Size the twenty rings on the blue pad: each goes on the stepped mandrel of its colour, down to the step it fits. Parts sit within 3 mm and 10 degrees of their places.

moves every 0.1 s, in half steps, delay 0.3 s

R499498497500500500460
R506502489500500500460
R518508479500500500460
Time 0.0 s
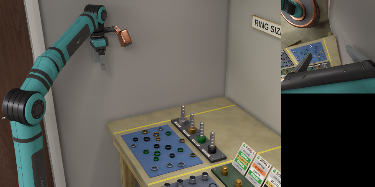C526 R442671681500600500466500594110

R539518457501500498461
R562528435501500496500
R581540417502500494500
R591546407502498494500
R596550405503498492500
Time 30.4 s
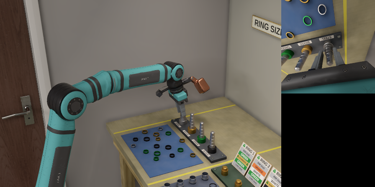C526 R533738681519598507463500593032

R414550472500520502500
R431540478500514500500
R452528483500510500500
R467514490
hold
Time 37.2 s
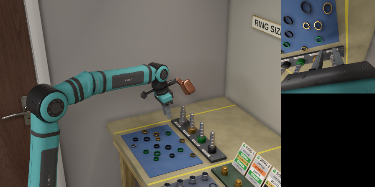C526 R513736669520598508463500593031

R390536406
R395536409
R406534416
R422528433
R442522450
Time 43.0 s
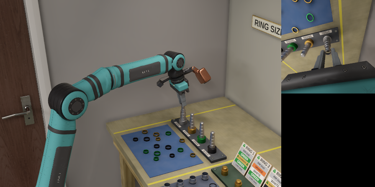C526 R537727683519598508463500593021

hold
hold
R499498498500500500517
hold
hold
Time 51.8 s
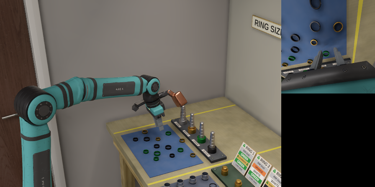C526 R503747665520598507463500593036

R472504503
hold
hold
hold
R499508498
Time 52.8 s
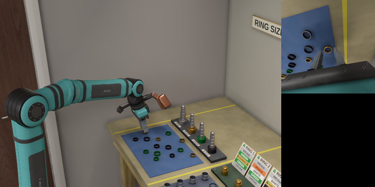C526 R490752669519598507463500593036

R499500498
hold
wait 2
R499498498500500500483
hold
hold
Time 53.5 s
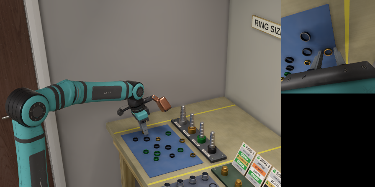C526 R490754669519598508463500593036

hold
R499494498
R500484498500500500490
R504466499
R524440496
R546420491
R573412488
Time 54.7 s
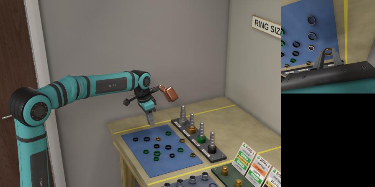C526 R502738667519598507463500593026

R623456480501500498500
R624464483
R614474484
R599484486
R573492488
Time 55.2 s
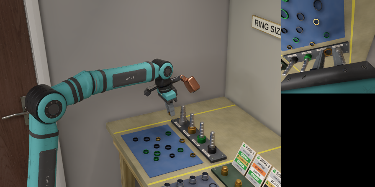C526 R529726664519598508463500593026

R548496490
R527496492
hold
hold
hold
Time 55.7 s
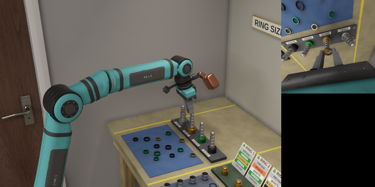C526 R544724662519598508463500593026

hold
R498506500
R498518500
R498538500
R499552498
R499560498
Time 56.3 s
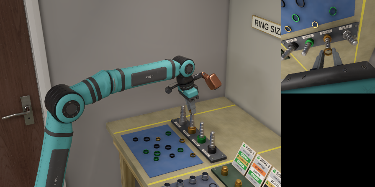C526 R545726662519598508463500593026

R499560498
R499554498
R498544500
R498530500
R499518498
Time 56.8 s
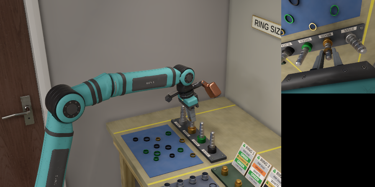C526 R545737662519598508463500593026

R499508498
hold
hold
R499498498500500500510
R499498498500500500508
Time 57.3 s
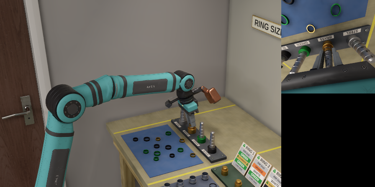C526 R545742662520598508463500593026

hold
hold
R497496497
R485496494
R471496484
R449504464
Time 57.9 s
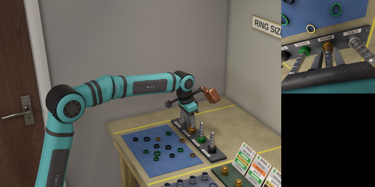C526 R545742662520598508463500593034

R438514445
R442528429
R456536429
R472534441
R482524456
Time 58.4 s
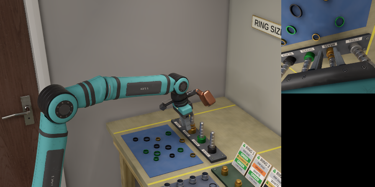C526 R536744655520598508463500593034

hold
R495502488
hold
hold
R499510498
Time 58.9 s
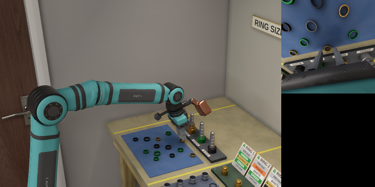C526 R532749646520598508463500593034

R499520498
R499526498
R498522500
R498514500
hold
hold
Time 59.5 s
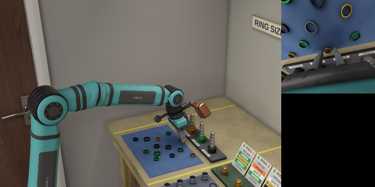C526 R532753646520598508463500593034

hold
hold
R499496498500500500483
hold
hold
hold
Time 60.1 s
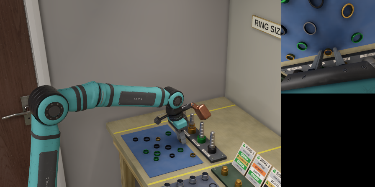C526 R532754646520598508463500593030

R500488500
R500472500
R503442505500500500490
R510408511
R521382524
R533372539
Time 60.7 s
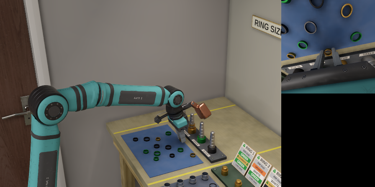C526 R532751646520598508463500593024

R542384554
R552410565
R551442560
R541472548
R527490532
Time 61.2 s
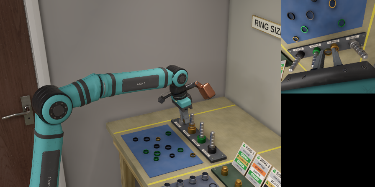C526 R540726656519598507463500593024

hold
hold
hold
hold
R499510498
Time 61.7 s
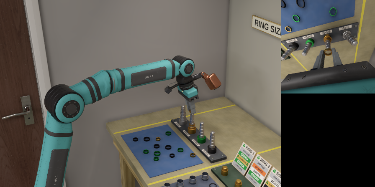C526 R545724662519598507463500593024

R499522498
R498542500
R498554500
R498558500
R499550498
R499536498
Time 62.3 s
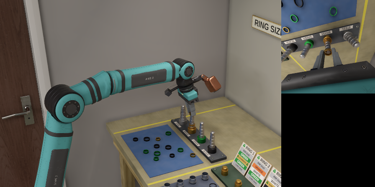C526 R545732662519598507463500593024

R499524498
R499512498
hold
hold
R499498498500500500510
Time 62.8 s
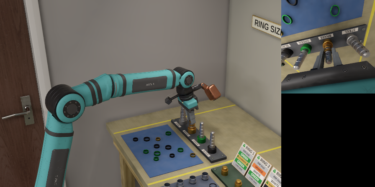C526 R545738662519598507463500593024

R499498498500500500508
hold
hold
R495498497
R482496491
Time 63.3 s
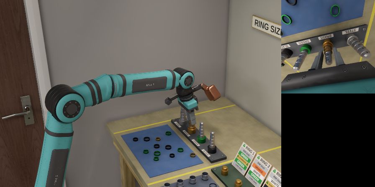C526 R545738662520598508463500593032

R466494481
R448496452500494500500
R444504420500488500500
R461514387502480501500
R488526368502474501500
R511534359499468502500
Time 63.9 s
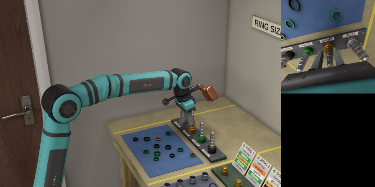C526 R539738658520598508462500592032

R522538359500466500500
R523536369500470500500
R520532383500476500500
R515524413498484499500
R509516440498490499500
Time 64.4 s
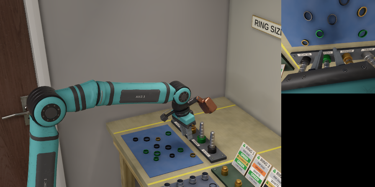C526 R538744631517598512444499583032

R503506469
R500502486
hold
hold
hold
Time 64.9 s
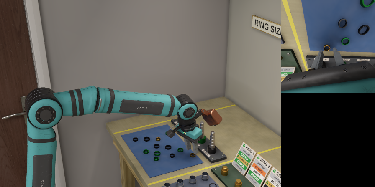C526 R541749616516598514436500577032

R498510499
R498520499
R498526499
R498522499
R498514499
hold
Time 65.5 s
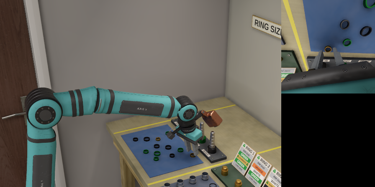C526 R541751616516598514436500577032

hold
hold
hold
R498498499500500500483
hold
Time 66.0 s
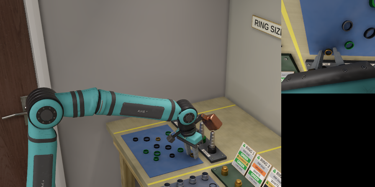C526 R541754616516598514436500577032

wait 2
R499488502
R499474502
R500450514500504500490
R500424533500508500500
R503408559500516500500
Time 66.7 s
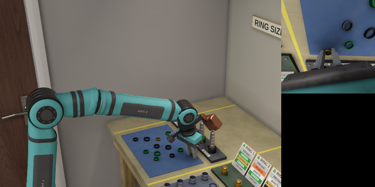C526 R541754616516598514436500577023

R506404583500520500500
R507412599500524500500
R507422613500526500500
R508432620500528500500
R508442624500526500500
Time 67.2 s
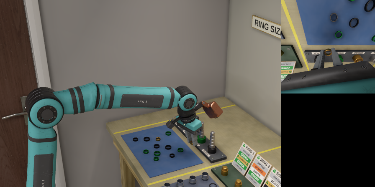C526 R542738626517598512443500582023

R508456620502524501500
R507470611503518499500
R505482590503512499500
R504490566
R502494540500502500500
